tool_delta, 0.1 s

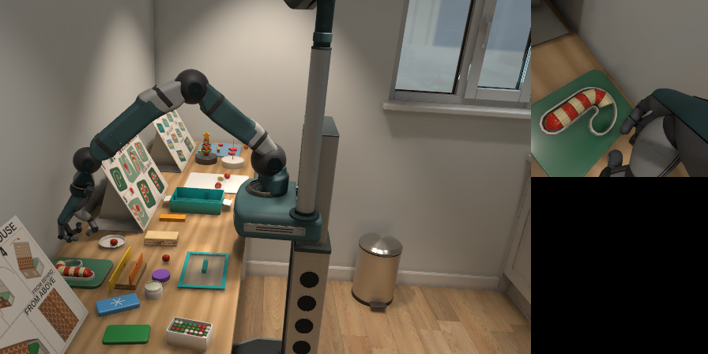R -485 676 1180, 41 91 2, -90 40 -16, 14, tips 17 27 105, 17 67 106, 6 44 73. Base. Camera 1621, 2 36 93, 100 -6 0

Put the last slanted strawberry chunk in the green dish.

R458450508503495497510t500493502i499507502m500500501 B500500500
